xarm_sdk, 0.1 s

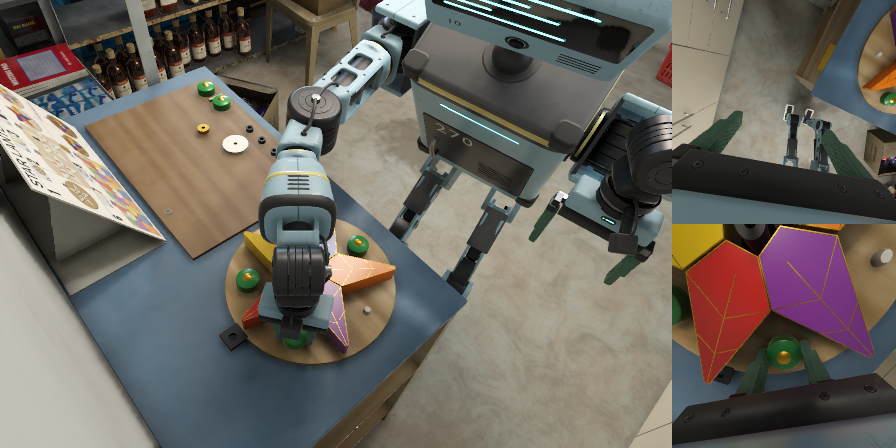R 664 -50 25, 1 1 -100, -44 90 0, 43. L 375 251 238, 0 0 -100, 0 -100 0, 110. Base. Camera 934 151 784, -53 -30 -79, -59 80 9
right.set_servo_cartesian([664.4, -50.4, 25.3, 179.9, 0.5, -153.9])
right.set_gripper_position(332)
left.set_servo_cartesian([375.0, 251.4, 238.4, 180.0, -0.1, 0.0])
left.set_gripper_position(850)
base.move(0.0, 0.0, 0.0)

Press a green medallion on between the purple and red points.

right.set_servo_cartesian([664.5, -50.5, 12.7, 179.9, 0.2, -153.9])
right.set_gripper_position(258)
left.set_servo_cartesian([376.5, 251.4, 238.0, 180.0, 0.0, 0.0])
base.move(-0.1, -0.2, 0.0)
